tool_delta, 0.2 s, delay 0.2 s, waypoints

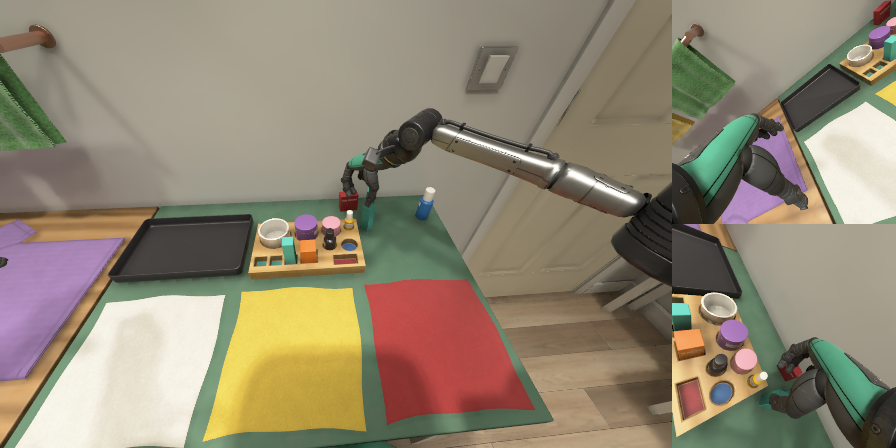R 62 369 474, -1 100 -1, -68 0 73, 40, tips 15 19 125, 24 74 125, 6 74 125, -10 40 66, -22 39 59. L -453 269 141, -1 100 -1, 9 -1 -100, 96, tips 15 12 123, 21 -106 124, 4 -106 125, -13 -107 122, -28 -104 102. Base. Head -5 36. Camera 1279, 1 70 71, 100 -1 0

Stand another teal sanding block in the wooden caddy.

R466496533501500488499t500501500i500499500m500499500r500500500l500500500 L500500500501501500500 B500500500 E501495
